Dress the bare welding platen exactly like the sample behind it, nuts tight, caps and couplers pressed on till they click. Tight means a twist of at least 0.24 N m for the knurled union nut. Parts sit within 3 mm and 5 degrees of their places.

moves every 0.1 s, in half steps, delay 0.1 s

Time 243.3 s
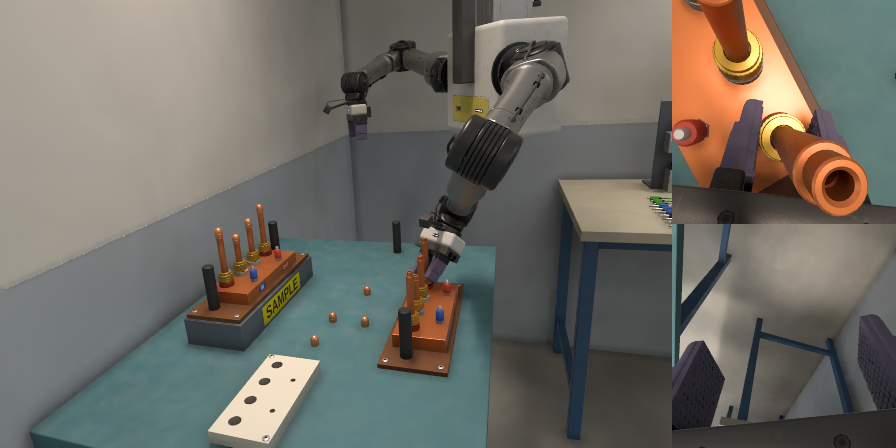C517 R514551658500600500482500598094e565484719 L539612494443577469452500588030e556533443

L499500509500620500500e620448425
L501500508498612501500e584438447
L503500507498592501500e561452465
L504498505498566501500e548474480
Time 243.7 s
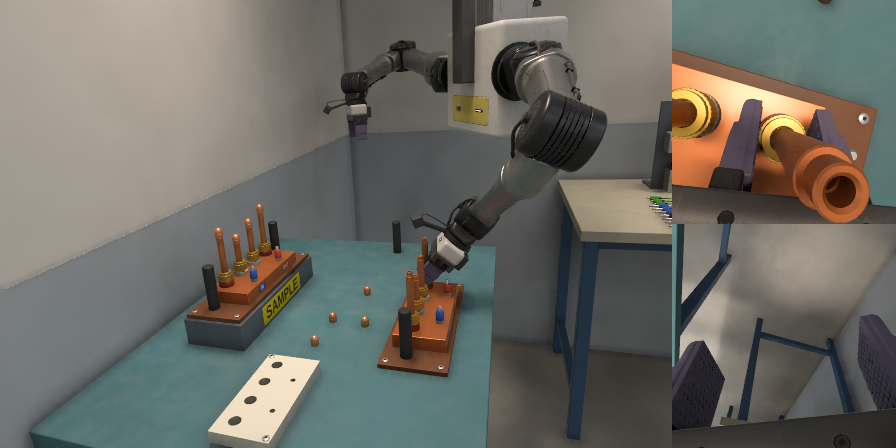C517 R514551658500600500482500598094e565484719 L539613496438577519529500596032e580525428

L505498502500534500500
L503498501
hold
hold
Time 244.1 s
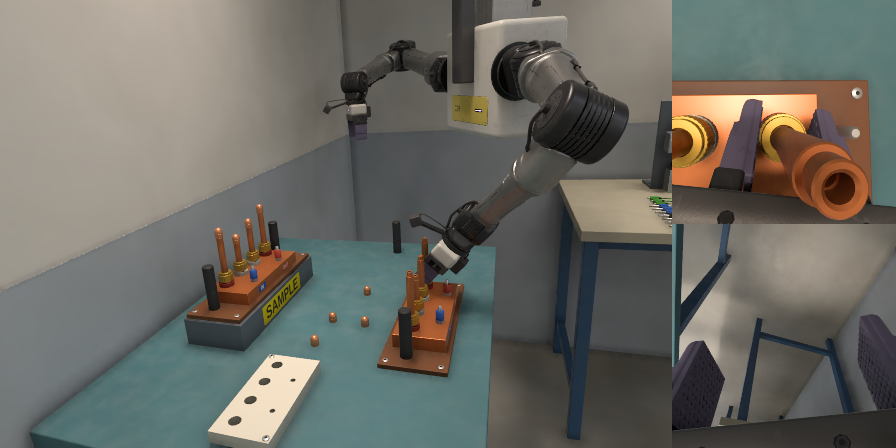C517 R514550658500600500482500598094e565484719 L539613496444577531548500588031e586522425

L501498502501502502514
L501498502501502502511
L503498501500502500500
hold
hold
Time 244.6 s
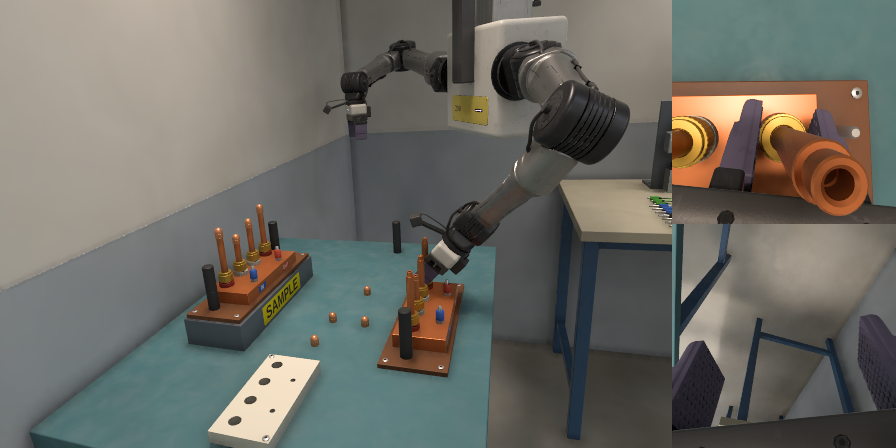C517 R514550658500600500482500598094e565484719 L539613496444576532549500587033e587522425

hold
L503496497
L516484491e535492490
L526466485499498498500e557482485
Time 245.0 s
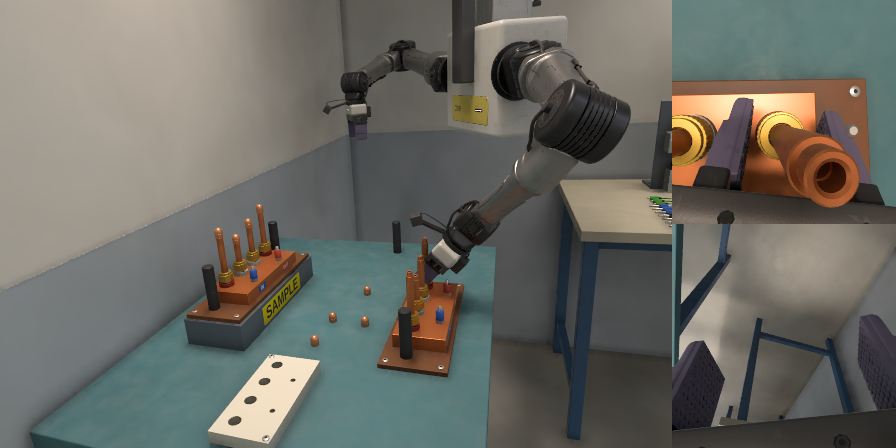C517 R514551658500600500482500598094e565484719 L540612496444576532549500587042e587521425

L527444482498496494500e570468481
L505430491496492491500e551468487
L469434509490484482500e485478500
L442444527486478473493e422488511
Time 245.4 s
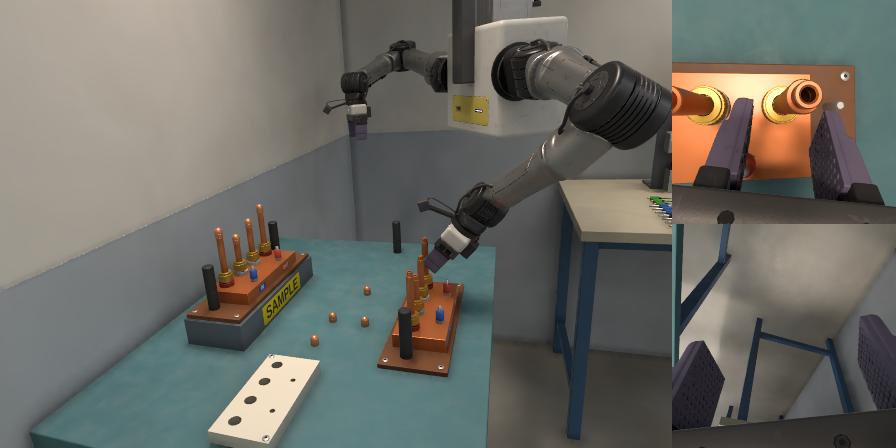C517 R514551658500600500482500598094e565484719 L544603493445578530547500588042e600516422

L417466540486474467500e364496534
L405490547486472462500e334498555
L397514550488470462500e328496575
L402534550490470461500
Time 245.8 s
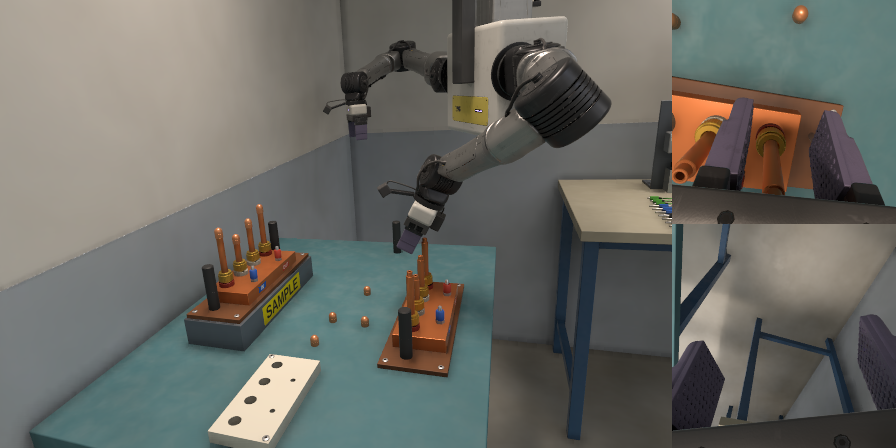C517 R514551658500600500482500598094e565484719 L528594500462592512530500595040e575514428

L418558543492470460500
L437578535493472462500
L462584523496476469500
L481576512499482477500
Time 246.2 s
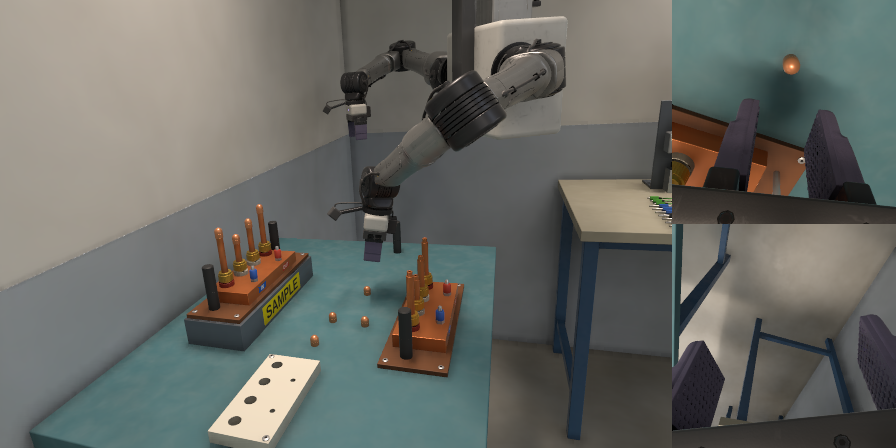C517 R514550658500600500482500598094e565484719 L510605509488599501508500600035e547517446

L494558502501488487500
L498540501499496494500
L500520500
L500506500500500500500
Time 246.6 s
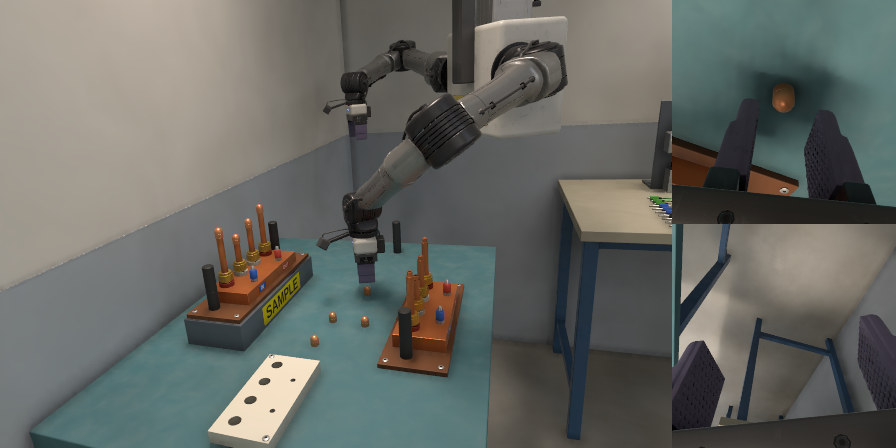C517 R514551658500600500482500598094e565484719 L507618510500600500499500600035e542525453

hold
hold
L499518498
L501536497
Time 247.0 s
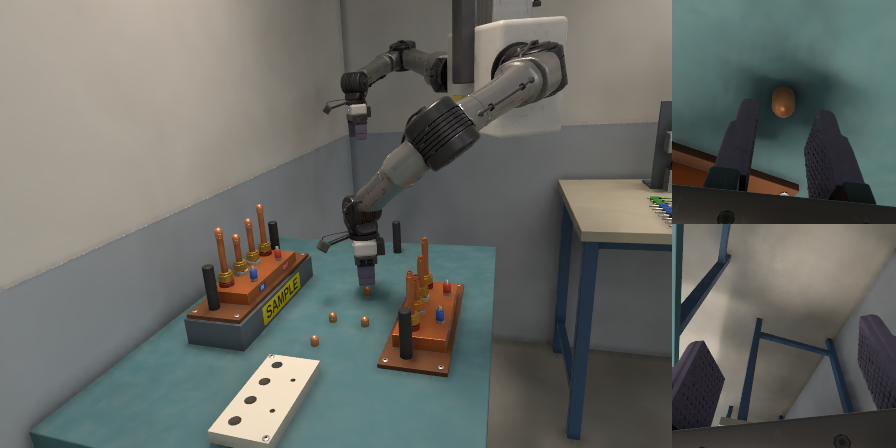C517 R514551658500600500482500598094e565484719 L507619510500600500499500600035e541526453

L502544499
L500538500500500500465
L500522500
hold
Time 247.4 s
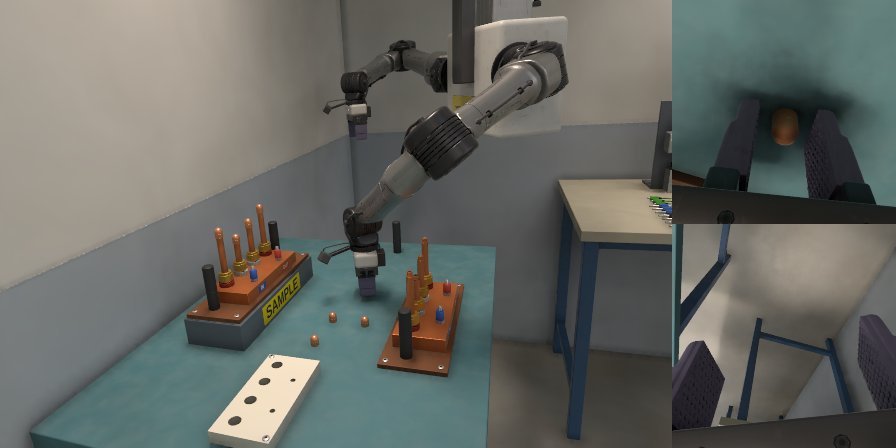C517 R514551658500600500482500598094e565484719 L507626510500600500499500600035e541531455

hold
hold
hold
hold
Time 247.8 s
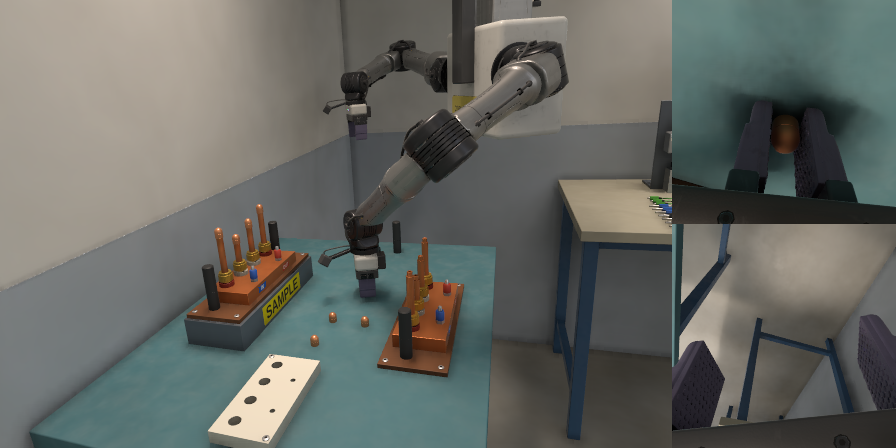C517 R514551658500600500482500598094e565484719 L507628510500600500499500600020e541531455

hold
L500496500
L500478500
L500456496500498500500
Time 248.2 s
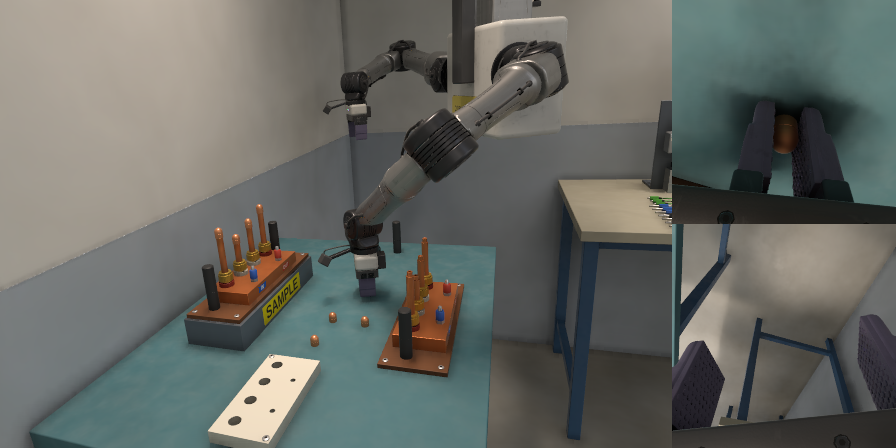C517 R514551658500600500482500598094e565484719 L507627510500600500499500600016e541531455

L506426484500496500500e511450469
L514406472500494500500e524434453
L526400448500490500500
L536406426500490500500
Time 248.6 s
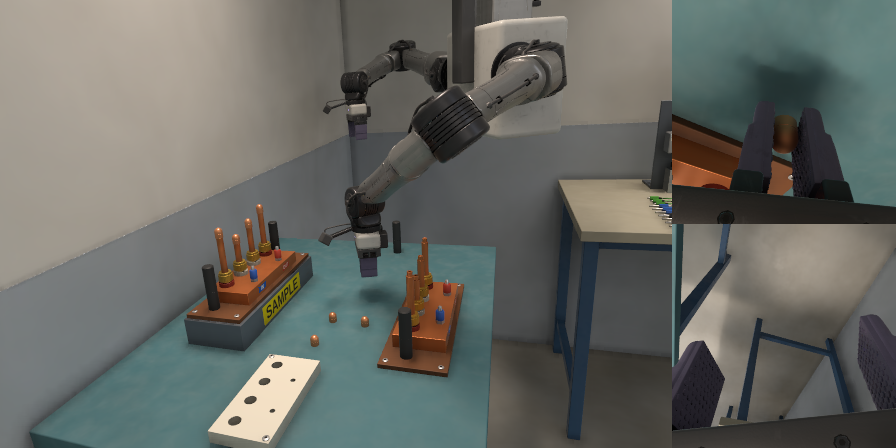C517 R514551658500600500482500598094e565484719 L509611506499600500496500600016e544522449

L548422408499490498500
L554438397499490498500
L556452391499488498500
L554462392499490498500e617472442
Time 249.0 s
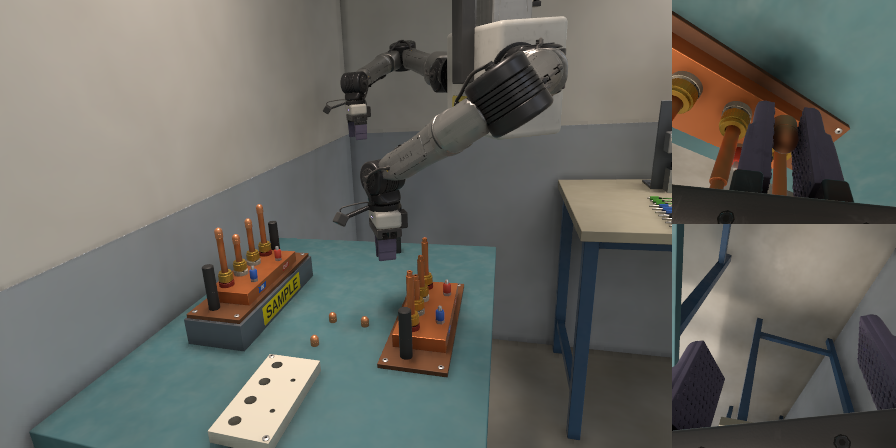C517 R514551658500600500482500598094e565484719 L518596489499600500489500599016e563510433

L549476405500492500500e606482457
L538488421500494500500e587488470
L526506448
L512518473499498498500
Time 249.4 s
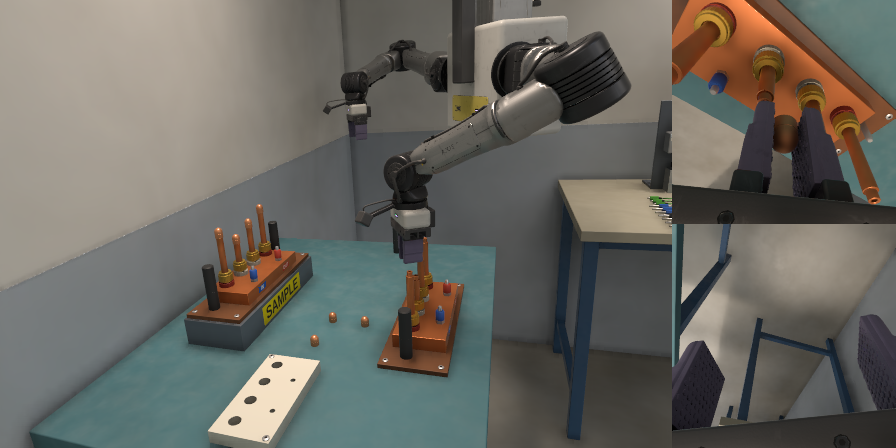C517 R514551658500600500482500598094e565484719 L530591468500600500482500598016e585506424

L505514491
L501506497
hold
hold
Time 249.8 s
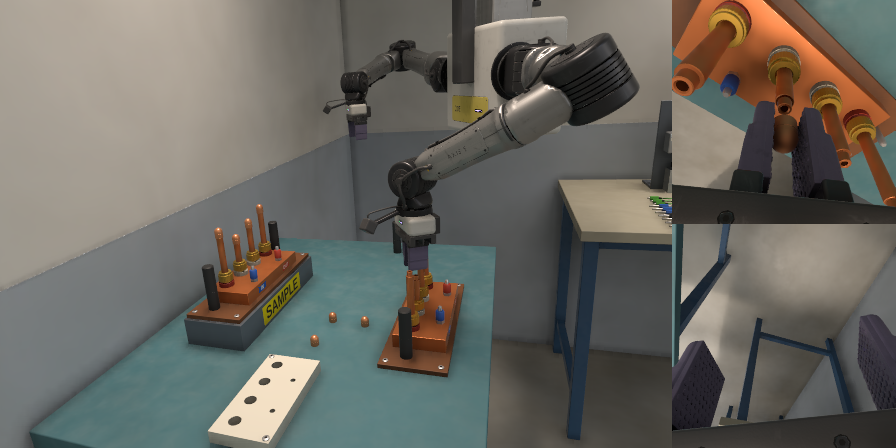C517 R514551658500600500482500598094e565484719 L531593466500600500482500598016e588507423

L498512501
L498524501
L500526500
L500522500
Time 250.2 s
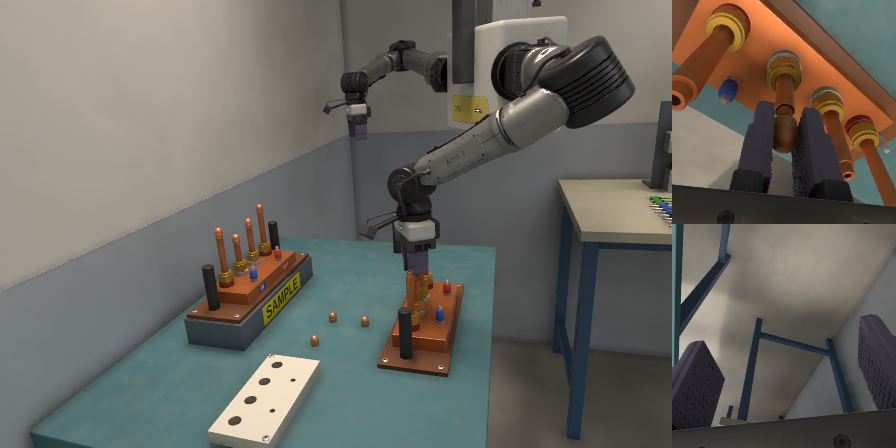C517 R514551658500600500482500598094e565484719 L530596466500600500482500598016e587508424

L500520500
L500518500
L500510500
hold
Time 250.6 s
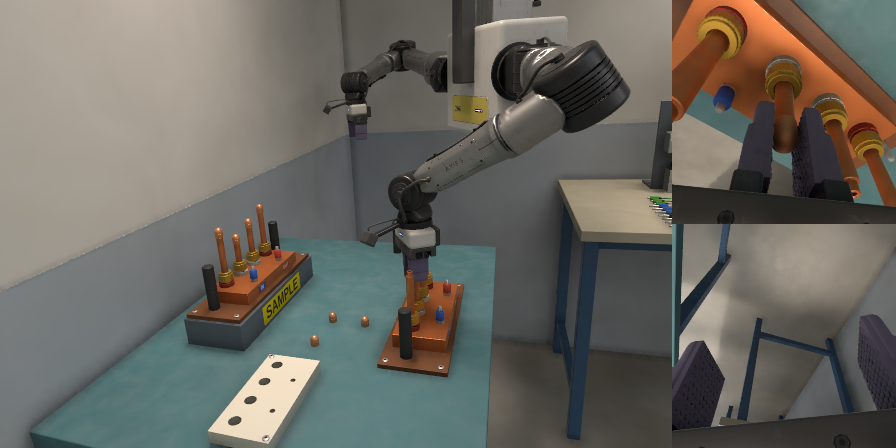C517 R514551658500600500482500598094e565484719 L531599466500600500482500598016e585509424

hold
L500504500
L500500500
L500498500
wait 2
L500498500500500500515
L500498500500500500511
hold
